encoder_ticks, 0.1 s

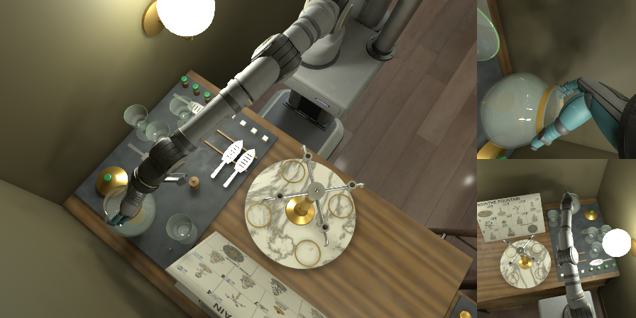R joints -6 68 -30 43 17 22 -32, 755 -115 208, 21 -54 -82, 96 26 8, 81, tips 12 -14 102, 19 85 105, 4 85 106. Torso joints 587. Base. Camera 727 225 1044, -27 -21 -94, -61 79 0
1980,2825,1708,2533,2245,2296,1684,81,12,-14,102,19,85,105,4,85,106,587,0,0,2048

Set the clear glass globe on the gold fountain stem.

1979,2822,1708,2536,2245,2295,1684,71,7,4,105,17,55,106,4,70,106,587,0,0,2048
